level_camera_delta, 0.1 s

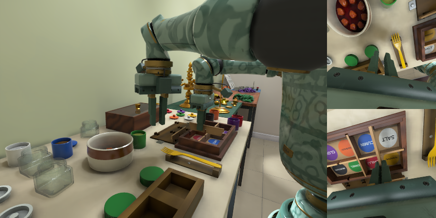R 140 195 578, 0 100 0, -54 0 -84, 4. L -13 130 428, 0 100 0, 91 0 41, 15. Base. Camera 265, 1 22 97, 100 -3 0

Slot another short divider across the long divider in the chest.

R500506501500500500496 L500500500 B500500500
